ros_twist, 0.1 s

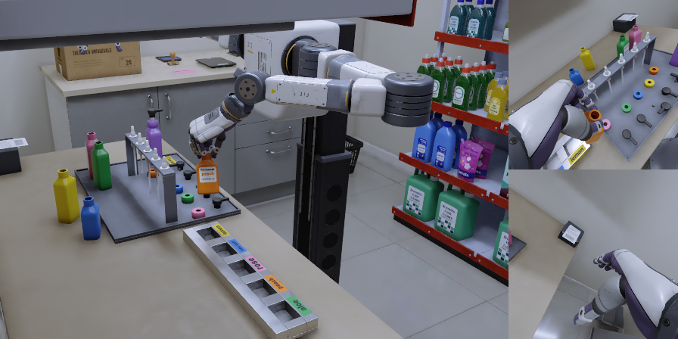R 491 -434 325, 0 0 -100, 100 0 0, 96, tips 15 -12 123, 21 106 124, 4 106 125, -13 107 122, -28 104 102. L 382 237 181, -10 -30 -95, -95 30 0, 8, tips 15 -30 124, 16 -62 125, 6 -45 63, -10 -43 56, -22 -42 51. Base. Camera 792 1346 640, -40 -83 -39, -90 43 1

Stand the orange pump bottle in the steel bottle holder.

right_twist: {linear: {x: 0.000, y: 0.000, z: 0.000}, angular: {x: 0.00, y: 0.00, z: 0.00}}
right_gripper: {position: 0.096}
right_thumb: {thumb_x: 0.000, thumb_y: 0.000, thumb_z: 0.000}
right_index: {index_x: 0.000, index_y: 0.000, index_z: 0.000}
right_middle: {middle_x: 0.000, middle_y: 0.000, middle_z: 0.000}
right_ring: {ring_x: 0.000, ring_y: 0.000, ring_z: 0.000}
right_little: {little_x: 0.000, little_y: 0.000, little_z: 0.000}
left_twist: {linear: {x: 0.031, y: 0.160, z: 0.000}, angular: {x: -0.15, y: 0.03, z: 0.86}}
left_gripper: {position: 0.000}
left_thumb: {thumb_x: 0.000, thumb_y: 0.000, thumb_z: 0.000}
left_index: {index_x: 0.000, index_y: 0.000, index_z: 0.000}
left_middle: {middle_x: 0.000, middle_y: 0.000, middle_z: 0.000}
left_ring: {ring_x: 0.000, ring_y: 0.000, ring_z: 0.000}
left_little: {little_x: 0.000, little_y: 0.000, little_z: 0.000}
cmd_vel: {linear: {x: 0.000, y: 0.000}, angular: {z: 0.00}}
